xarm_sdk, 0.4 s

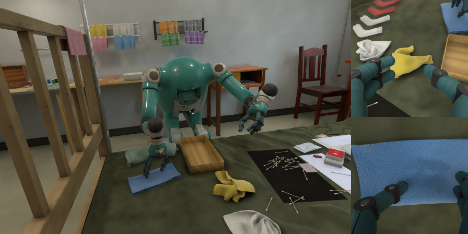R 601 -289 44, -1 0 -100, 27 -96 0, 67, tips 0 -10 146, 12 74 147, -12 74 146. L 704 110 236, 34 -71 -62, -94 -24 -25, 42, tips 0 30 146, 12 -29 147, -12 -29 146. Base. Camera 1448 -365 597, -93 19 -32, 22 97 -6
right.set_servo_cartesian([601.5, -289.3, 44.0, -180.0, 0.3, 15.9])
right.set_gripper_position(452)
right.move_thumb(0.0, -10.2, 145.6)
right.move_index(11.5, 74.0, 146.7)
right.move_middle(-11.5, 73.9, 146.4)
left.set_servo_cartesian([703.8, 109.8, 236.1, -158.4, -48.3, -92.3])
left.set_gripper_position(281)
left.move_thumb(0.0, 29.9, 145.7)
left.move_index(11.5, -29.1, 146.6)
left.move_middle(-11.5, -28.8, 146.5)
base.move(0.0, 0.0, 0.0)

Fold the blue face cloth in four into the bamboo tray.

right.set_servo_cartesian([601.2, -289.0, 27.0, -180.6, 0.0, 15.7])
right.set_gripper_position(451)
right.move_thumb(0.0, -10.3, 145.7)
right.move_index(11.5, 73.6, 146.8)
right.move_middle(-11.5, 73.8, 146.5)
left.set_gripper_position(280)
left.move_thumb(0.0, 29.8, 145.8)
left.move_index(11.5, -29.6, 146.8)
left.move_middle(-11.5, -28.7, 146.5)
